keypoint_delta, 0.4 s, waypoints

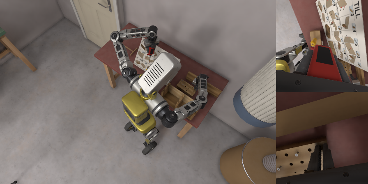R 517 1534 764, 0 100 0, 77 0 -64, 6. L 83 1180 941, -2 100 0, 94 2 35, 42. Base. Camera 1580, -2 90 43, 100 2 0

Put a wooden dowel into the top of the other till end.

R493360441503500494497500507 L500499500491500496509500503
